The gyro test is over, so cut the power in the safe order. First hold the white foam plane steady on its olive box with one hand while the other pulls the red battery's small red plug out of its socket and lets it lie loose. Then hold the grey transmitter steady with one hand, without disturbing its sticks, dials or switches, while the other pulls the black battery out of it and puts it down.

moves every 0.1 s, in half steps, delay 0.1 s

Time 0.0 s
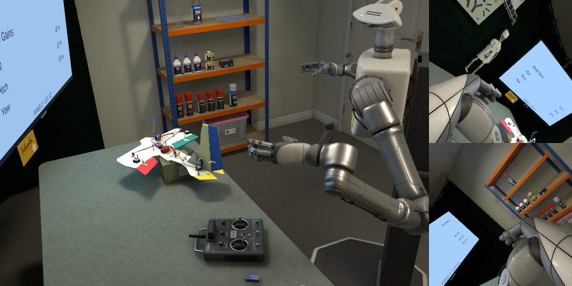C526 R610638740405509470470495595103t509490633i525612635m507613635r489613631e724686692 L534630522460511591592502540104t509510633i525388635m507387635r489387631e643683489

hold
Rt501505501i500504499m500501500
Rt504527505i501516493m500510499r500504499
Rt511565500i503531482m499525495r498513496
Rt517592479i503535474m499537487r495532484
Rt517582465i503524479m498538478r494531482
Rt511548470i501511489m499520486r495526480
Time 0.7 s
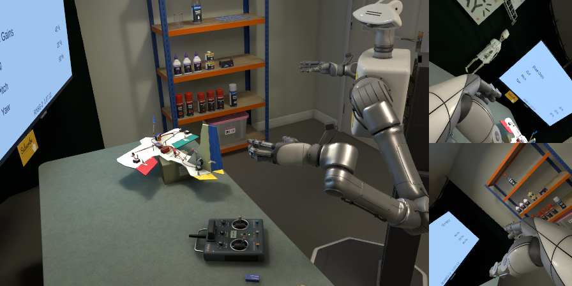C526 R610638740405509470470495595070t519554634i527642618m506640630r486630625e724686692 L534630522460511591591502540104t509510633i525388635m507387635r489387631e643683489

Ri501505494m499510490r497510491
Rt502507493m500502498
Rt500499500i502494505m500470519r500485512
Rt499493500i503485512m500409516r504434522
Rt498486499i502475517m501388470r507395489
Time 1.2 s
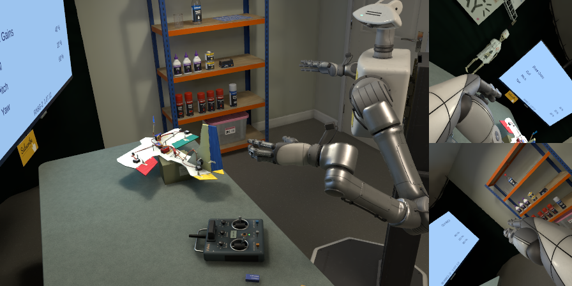C526 R610638740405509470470495595032t530602604i529648613m505654621r481650612e724686692 L534630522460511591591502540104t509510633i525388635m507387635r489387631e643683489

Rt498486496i501482511m501424438r507412444
Rt499490495i501490505r503461436
Rt499490495i501493503
Rt499490495i500494503m500500493
Rt499491493i500499500m500501494
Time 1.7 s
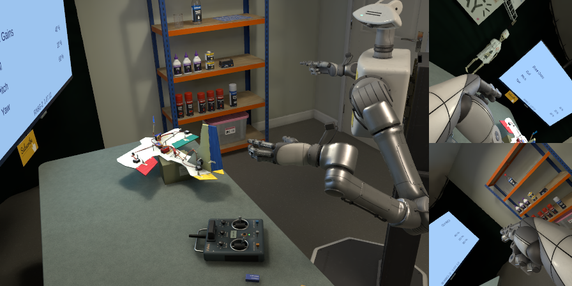C526 R610638740405509470470495595000t528595611i531622631m506543575r489541565e724686692 L534630522460511591591502540104t509510633i525388635m507387635r489387631e643683489

Rm500500498 Li499500500m500502500
Rt499497500m501500498 Li497500500m499521498r499511501
Ri500503498m501501498 Li494500500m498547484r499545493
Ri501504498m500501498 Li493500500m500557458r500562468
Ri501504498 Lm502539455r501551444
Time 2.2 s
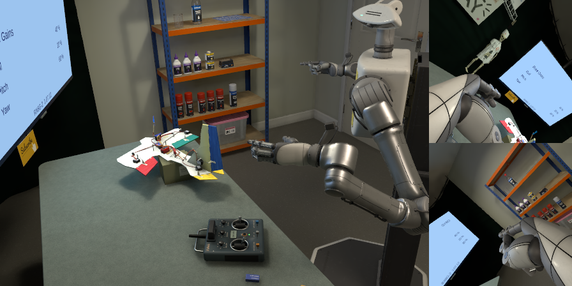C526 R610638740405509470470495595000t527585603i530616633m506543570r489541563e724686692 L534630522460511591591502540093t509510633i521388635m505414631r488407632e643683489

Rt500499500i501504498m500500499 Lm502515469r502522452
hold
Lm500501493r500499492
Lt500498501i499501500
R495502496501498498500i500504498 L496500505498500499500t501494501i500504501m500500497
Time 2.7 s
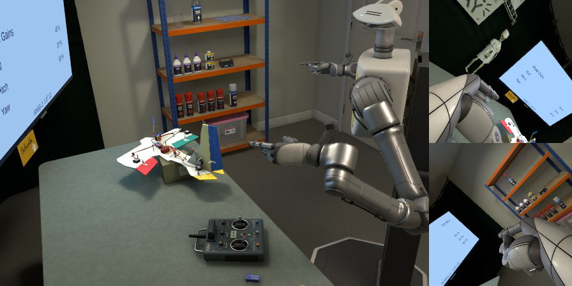C526 R610638740405509470470495595000t527585602i531616634m505543570r489541563e724686692 L534630522460511591591502540073t509510633i517389635m507453583r489457572e643683489

R487504490503496497500 L488502512496500498500t502491500i500506500
R470510480505492494500 L471504524491500496500t502490500i500507499
R453516468509488489500i501504498 L454506538484498493500i500507499
R436524453514484484500 L438508553476498489500t501495499i500508499
R425528444515482482500 L426512565474498486500t501493500i500509500
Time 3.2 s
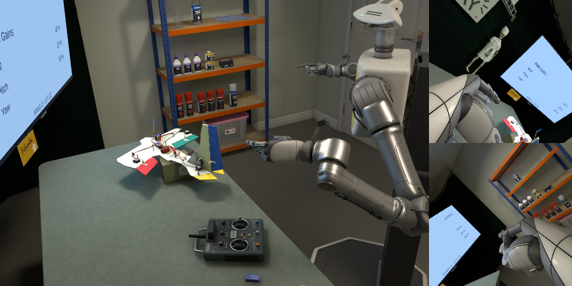C526 R604641736407515466464492593000t527585602i530615634m505543570r489541563e722686696 L528632527460518590591502540055t511498634i516401635m507453580r489456571e637679484

R417530440515482482500 L419512571472498485500t502491500i500510500
R416528439515482482500 L418512573471498487500t502490500i500510500
R417528440515482482500e427508559 L419510571471496487500t502490500i500510500e359434471
R418530438515482482500e418510555 L420510573471496487500t502489500i500510500e353430485
R416528438515484482500e410510549 L422508574471496487500t502491500i500511500e351420498
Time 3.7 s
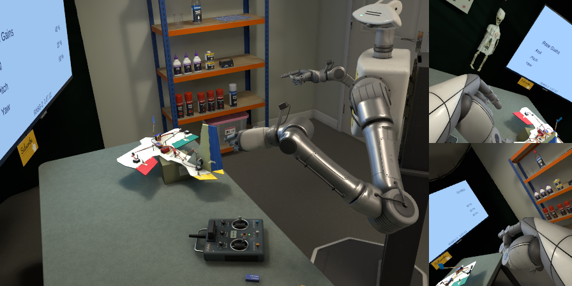C526 R583649719417533455448487585000t527585602i531615634m505543570r489541563e708687710 L507636545463544582591501541034t513485634i516416635m507453580r489456571e607662470

R416528438512484483500e403508544 L422508574471498487500t501493500i500511500e352414511
R418528438511484485500e398510535 L424508575471498487500t501493500i500504500e355414528
R419528437510486487500 L425508578471496487500t501492501i500504500e356422546
R419526437510488487500 L427506579473496488500t500501500i500501500e362436567
R416526438510488487500 L428504579473498488500t500492498i501514497m500500498r500500499e372462582
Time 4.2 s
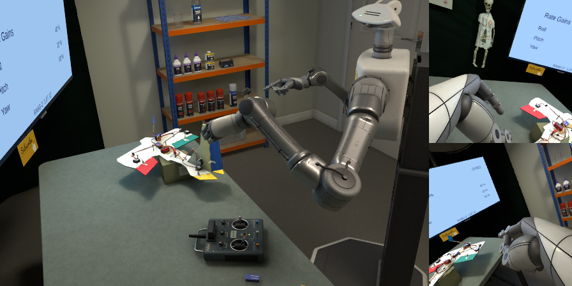C526 R561658702430549448435486575000t527584602i531615634m505543570r489541563e682690719 L486641564469567567591500542015t515472634i517428635m507453580r489456571e569642475

R416524438509488489500 L430506580475498488500t500498500i499501500m500499500r500501500e382482600
R416526438509490491500 L432510586475498488500t500497501i499499501m500500501
R417526436509490491500 L438518588476498489500t500499501
R417526436508490493500e397502479 L441524590477498492500t501490497i502511497m500500499r500500499
R416524438506490492500e401502472 L446532590481500494500t500499500i500500499m499500500r500499500
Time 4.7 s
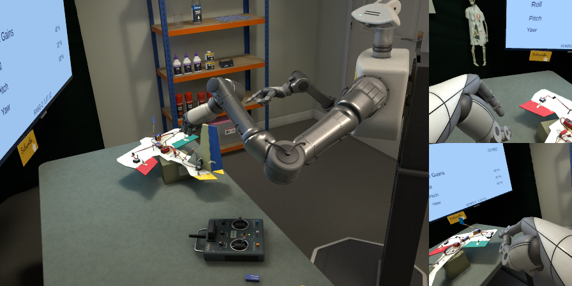C526 R538666685440560447427487567000t527584602i531615634m505543570r489541563e655692718 L467645584476584549590499544010t515468634i516432636m507453580r489457571e540636499

R417524436506492492500e404496469 L450540589484500493500
R415524435508492493500e407490468 L457548588487500494500t499504501m500500501r500500501
R417526436508492493500e410488466 L463556586488500497500
R417528436508492493500e414486463 L468560584490500498500i500499501
R417528436508492493500e416482462 L471562583493498497500
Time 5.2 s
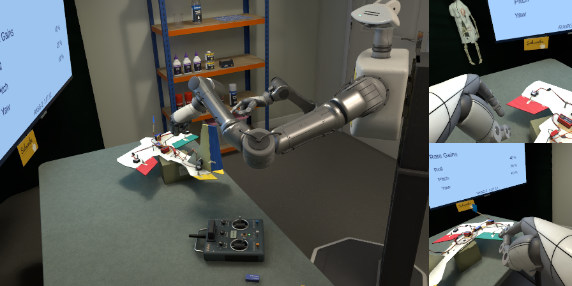C526 R516673668449567446421488560000t527584602i531615634m505543570r489541563e630690710 L453657606482591537589499545008t516467634i517433635m507453581r489457572e526638526

R418528434506492492500e418478458 L472564584493498497500e479494589
R420530435505492494500e421476455 L472566584492500498500e479474589
R421530433505492494500e421462471 L473558578494500499500e482472587
R422532431507492494500e418446482 L478550567494500499500e490480585
R422532431507492494500e413430489 L485538552e494486570
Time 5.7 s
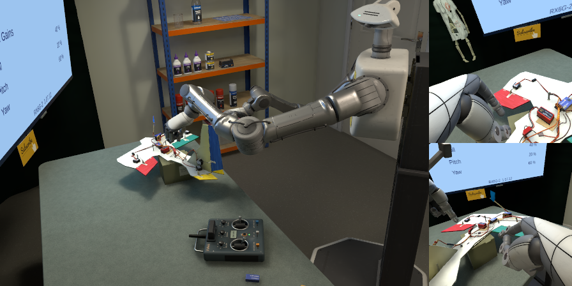C526 R495682651459574447415491552000t527584602i531615634m505543570r489541563e609684700 L444675627485594530589499546009t516467634i517432636m507453581r489457572e521636548

R423532432505494494500e410418490 L491524533498500499500e498490552
R430530437505494494500e413414482 L498510519e498494532
R439526446505494494500e424420474 L503502508
R455520460504496495500e443438472
R470512473e461458475
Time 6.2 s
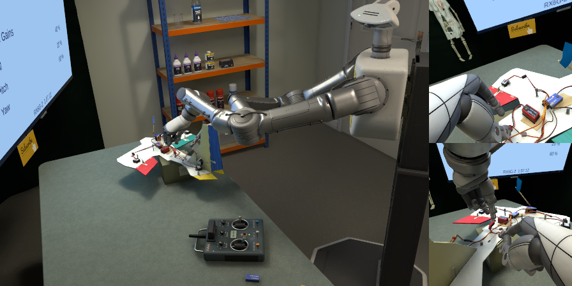C526 R475691634468579449411494546000t527584602i531615634m505543570r489541563e588664696 L441681635486595528589500546009t516467634i517432636m507453581r489457572e520633558

R486504487
R497500497500500500500
hold
hold
hold
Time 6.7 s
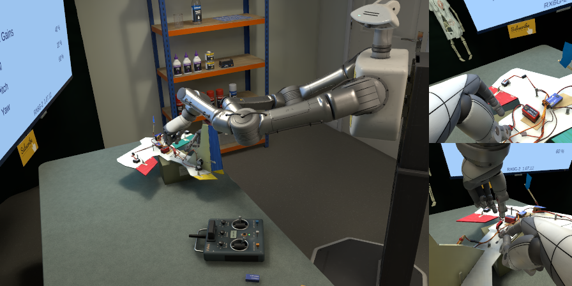C526 R471693630469580449411494545000t527584602i531615634m505543570r489541563e583659693 L442681634486595528589500546009t516467634i517432636m507453581r489457572e520633558

hold
hold
R504494502 L505494502
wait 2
R504498500
hold
R502500501 L502500501
R498506499e494492495 L504506502
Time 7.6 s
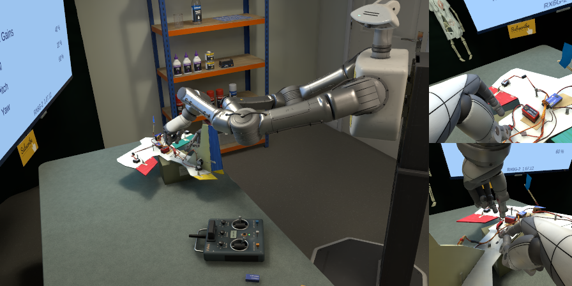C526 R471693630469580449411494545000t527584602i531615634m505543570r489541563e583659693 L442681635486595528589500546009t516467634i517432636m507453581r489457572e520633558

R492514498e489486491 L504514500
R486524498e484480486 L504522500e501500512
R484530497e482478483 L504528502497500501500e500496513
R490528498e487484485 L504524502e500500513
R500522500e493492490 L504520502500500500500
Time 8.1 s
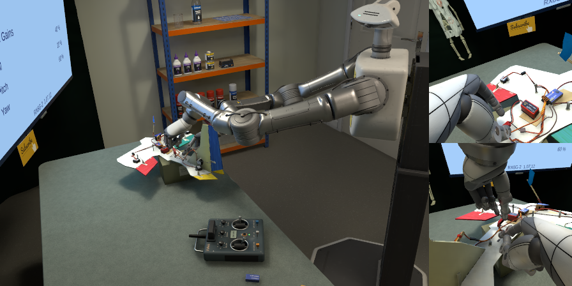C526 R468698629469580449411494545000t527584602i531615634m505543570r489541563e580655691 L442686635486595527589500546009t516467634i517432636m507453581r489457572e520633558

R504518500i499503498e496494494 L504516500
R506520501498500499500i498503498e495496496 L503514499
R504518502i497502498
Rt500501500i496502498 L499502502
Ri496502497
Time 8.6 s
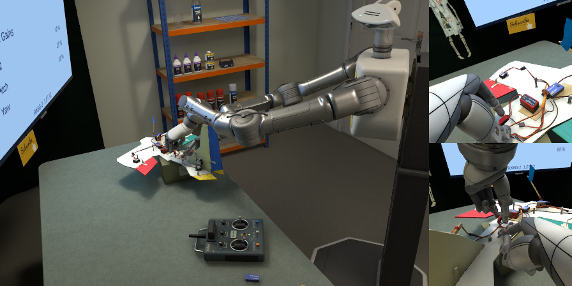C526 R467701629466579449411492545000t527585602i535619632m505543570r489541563e580654692 L442690635486595527589500546009t516467634i517432636m507453581r489457572e521635559

Lt500499500i500503500
Ri494500497 Lt500496501i500505500
Ri494501497 Li500506500
R505506502i493495500 Lt501495500i501506500
Ri492496502 Lt501494500i501506500
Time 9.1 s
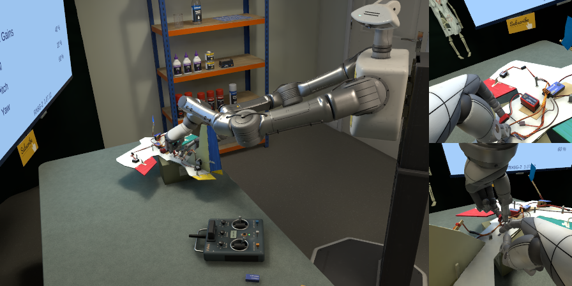C526 R467702629467579449411492545000t527586602i536624626m505543569r489541563e580654691 L442690635486595527589500546004t516464635i517436636m507453581r489457572e521635559

R505504502500500496500i492495504 Lt501494500i500501500
Ri491494504 Lt501495500i500500499
Ri491493504 Lt501493498i502511497m500500499r500500499
Lt502484493i504523492m500500496r500500497
Ri491492504 Lt503475488i506531486
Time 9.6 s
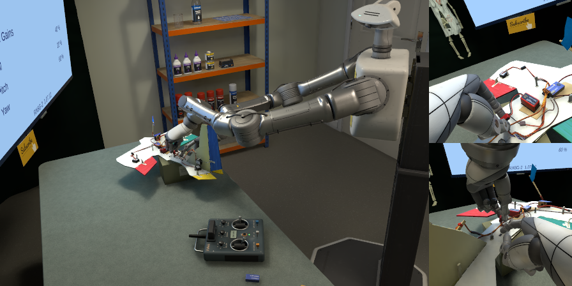C526 R467702629467579449411491544000t527586602i533625627m505543569r489541563e580654691 L442690635486595527589500546000t517459635i517438636m507453580r489457571e520635559

Ri491491504 Lt503473487i505531484m500500497r500500497
Ri491488505 Lt503473488i504530485m500500497r500500497
Lt503473488i506529486m500500497r500500497
Lt503472488m500500497r500499497
Ri492489505 Lt503472488m500500497r500499497
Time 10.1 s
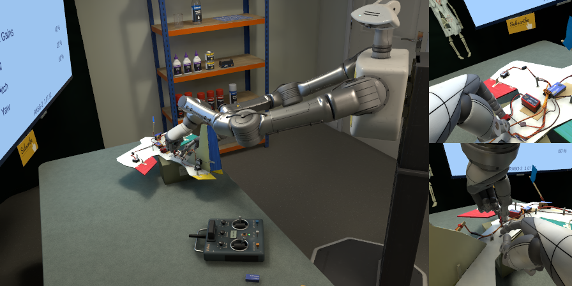C526 R467702629466579449411490544000t527586602i532623628m505543569r489541563e580654692 L442690635486595527589500546000t517459634i518441636m507453575r489457566e520635559

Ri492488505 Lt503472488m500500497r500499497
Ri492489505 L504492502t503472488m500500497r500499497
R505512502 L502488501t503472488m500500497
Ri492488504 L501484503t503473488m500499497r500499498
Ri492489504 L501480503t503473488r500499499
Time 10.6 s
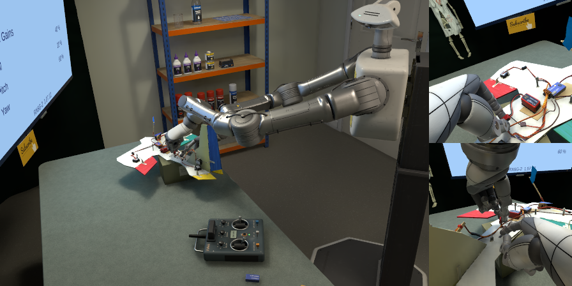C526 R467701629466579449411490544000t527586602i531622630m505543569r489541563e580654692 L442690635486595527589500546000t517459634i517441636m507452570r489455562e520635559

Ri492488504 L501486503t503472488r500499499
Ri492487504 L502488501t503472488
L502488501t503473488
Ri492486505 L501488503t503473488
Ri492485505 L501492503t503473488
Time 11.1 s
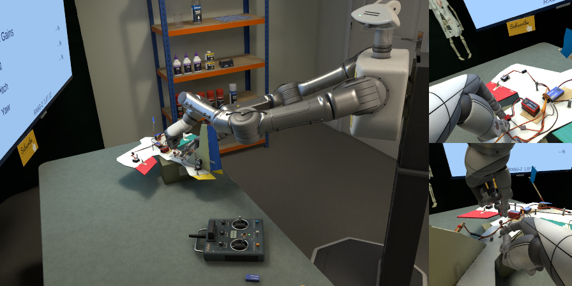C526 R467701629466579449411490544000t527586602i531622630m505543569r489541563e580654692 L442686635486595527589500546000t517459634i517441636m507451568r489454560e520633559

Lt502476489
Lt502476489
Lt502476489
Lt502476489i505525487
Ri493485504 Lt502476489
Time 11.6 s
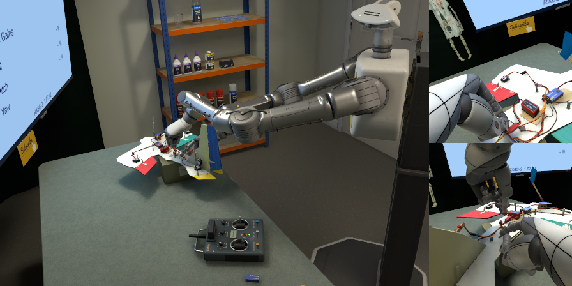C526 R467701629466579449411490544000t527586602i531621630m505543569r489541563e580654692 L442685636486595527589500546000t518455633i518446635m507451568r489454560e520632559

Ri493484504 L501498503500498500500t502480491i504521490m500500501r500500501
Ri492483505 L502500505500496500500t501494497i501506497m500500502r500502505
Ri492482505 L503500508500494500500t499508500i499490500m500501507r500501506
L504500511500494500500t498513501i498485501m500501510r500503508
Ri492482505 L506500511500494500500m500501508r500502507
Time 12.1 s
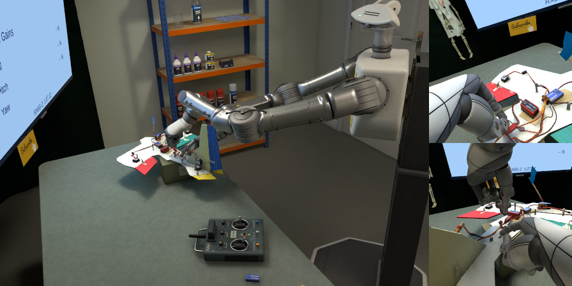C526 R467701629466579449411490544000t527586602i531621630m505543569r489541563e580654692 L442685636485595527588500548000t517457633i518443634m507452571r489455565e520632561

Ri492481505 L504502511500494500500t499506501m500501504
L502504510499494502500m500500502e501488522
L503508508499494502500e500488524
Ri492480505 L504512506e501498522
L503518503t500499500
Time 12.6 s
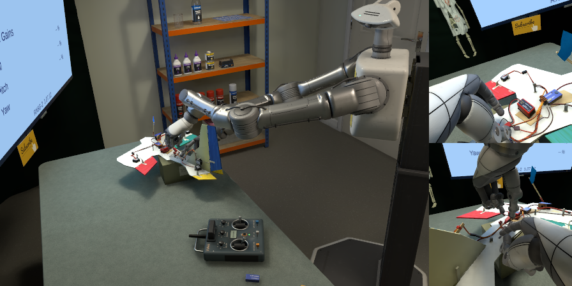C526 R467701630466579449411490544000t527586602i531620630m505543569r489541563e580653692 L442687639483595526585501553010t515468634i516430636m507453580r489457572e520630565

Ri492480505 L502518501
L503516499
Ri492480505 L503510499
hold
Ri492479505
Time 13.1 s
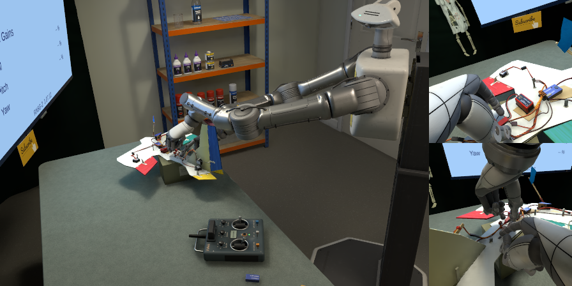C526 R467701630466579449411490544000t527586602i531620630m505543569r489541563e580653692 L442691639483595526585500553010t516467634i516430636m507453580r489457572e520632566

Lt500499500i500502500
Lt501496500i501505500
hold
Ri492479506 Lt501496500i501505500
Lt500496500i500505500
